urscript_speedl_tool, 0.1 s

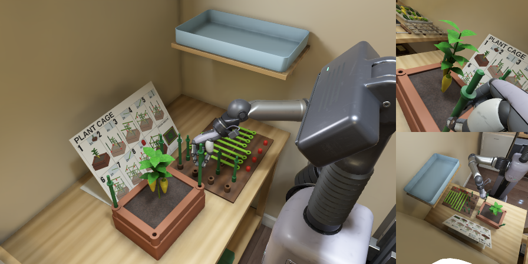R 17 672 641, -9 89 -45, -98 1 22, 1, tips 13 29 104, 14 48 105, 6 38 53, -9 33 51. Base. Camera 1657, 1 65 76, 100 -1 0

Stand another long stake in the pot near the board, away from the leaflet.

speedl(in_tool([-0.005, 0.001, 0.016, 0.00, 0.00, 0.00]), a=5)
rq_move(254)
set_thumb([0.000, 0.000, 0.000])
set_index([0.000, 0.000, 0.000])
set_middle([0.000, 0.000, 0.000])
set_ring([0.000, 0.000, 0.000])
set_base([0.000, 0.000, 0.00])
